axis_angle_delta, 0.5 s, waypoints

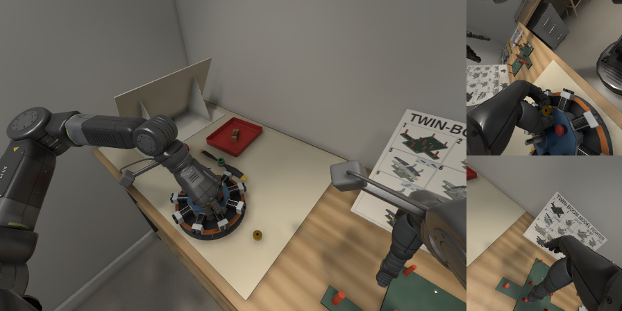R 528 -231 1074, 0 0 -100, 100 0 0, 96, tips 15 -12 123, 21 106 124, 4 106 125, -13 107 122, -28 104 102. L 443 121 940, 22 8 -97, 6 99 9, 22, tips 16 -26 125, 24 -63 126, 6 -64 126, -9 -40 63, -21 -39 56. Base. Camera 282 -162 1398, 51 53 -68, 67 -74 -8

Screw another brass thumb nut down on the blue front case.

right position: 0.0 0.0 0.0; rotation: 0.07 -0.97 -0.21 0.1
left position: 0.1 -0.1 0.1; rotation: -0.07 -0.06 1.00 48.6; gripper: 2.7; thumb: -0.1 -0.1 0.0; index: 0.0 -0.4 0.0; middle: 0.1 -0.3 0.0; ring: -0.1 0.0 0.2; little: 0.0 0.0 0.3
base: 0.0 0.0 0.0
